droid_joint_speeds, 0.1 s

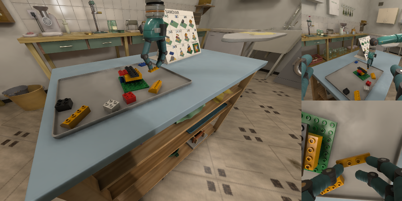R joints 67 87 -55 110 -92 80 -47, 440 -369 846, -1 -1 -100, -4 -100 1, 27, tips 0 -22 144, 12 32 148, -12 13 143. L joints 21 52 30 141 -72 55 -104, 378 175 1136, 46 -89 -7, -89 -46 4, 126, tips 0 75 145, 12 -74 147, -12 -74 147. Torso joints 434. Base. Head -46 38. Camera 163 -62 982, 55 -57 -61, -72 -70 0

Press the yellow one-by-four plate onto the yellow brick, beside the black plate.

[0.12, -0.18, 0.03, 0.05, -0.06, 0.17, -0.96, 0.91, 0.000, 0.007, -0.010, 0.000, 0.000, 0.000, 0.000, -0.012, -0.004, -0.02, -0.01, -0.01, 0.00, -0.01, 0.00, -0.01, 0.00, 0.000, 0.000, 0.000, 0.000, 0.000, 0.000, 0.000, 0.000, 0.000, 0.004, 0.000, 0.000, 0.00, 0.00, 0.00]
